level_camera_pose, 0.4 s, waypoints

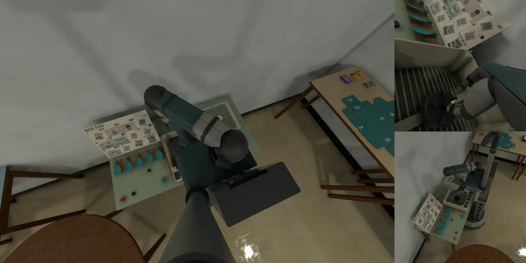R -93 939 249, 0 100 1, -82 0 57, 17, tips 16 23 124, 15 65 126, 7 45 64. Base. Camera 1791, 0 93 36, 100 0 0
R477735312500600501418500557017t500500500i500500500m500500500 B500500500

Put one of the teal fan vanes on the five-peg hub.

R439725305500599511401498516014t499503500i500502500m500499510
